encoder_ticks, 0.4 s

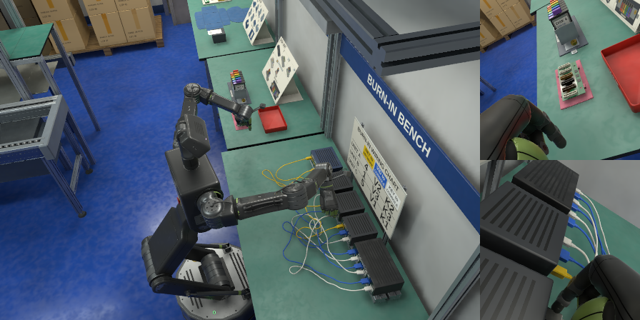R joints 97 17 -122 62 -93 98 -28, 572 -255 80, 10 -6 -99, -32 -95 2, 3, tips 14 33 125, 16 57 126, 7 45 62, -10 43 56, -22 41 51. L joints 125 64 -129 118 -111 101 -38, 426 406 171, 17 0 -99, 1 -100 0, 9, tips 15 -30 124, 15 -64 125, 6 -43 74, -10 -41 66, -21 -39 60. Torso joints 385. Base. Camera -102 -1103 1498, 21 68 -70, 93 -37 -8
3157,2247,664,2755,991,3168,1735,3,14,33,125,16,57,126,7,45,62,-10,43,56,-22,41,51,3470,2779,585,3391,786,3194,1614,9,15,-30,124,15,-64,125,6,-43,74,-10,-41,66,-21,-39,60,385,0,0,2048

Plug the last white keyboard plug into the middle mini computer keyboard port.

3149,2233,665,2720,991,3170,1736,0,23,66,110,23,23,107,7,45,62,-10,43,55,-21,41,51,3469,2777,585,3389,787,3193,1614,8,15,-30,125,15,-64,125,6,-43,74,-10,-41,66,-21,-39,60,385,0,0,2048
